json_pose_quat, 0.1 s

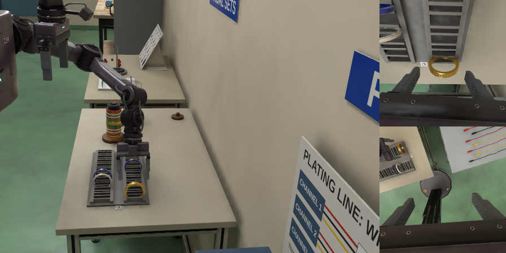R 349 -142 548, 0 0 -100, 0 -100 0, 110. L 496 148 87, 9 -33 -94, 99 15 4, 86. Base. Camera 736 -1193 858, -4 92 -39, 100 6 5
{"right": {"position": [0.349, -0.142, 0.548], "rotation": [0.000, 1.000, 0.000, -0.001], "gripper": 0.110}, "left": {"position": [0.496, 0.148, 0.087], "rotation": [0.144, 0.644, 0.745, -0.099], "gripper": 0.086}, "base": [0.000, 0.000, 0.000]}

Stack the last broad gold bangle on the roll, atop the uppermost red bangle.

{"right": {"position": [0.348, -0.142, 0.548]}, "left": {"position": [0.501, 0.139, 0.060], "rotation": [0.157, 0.621, 0.757, -0.126]}}
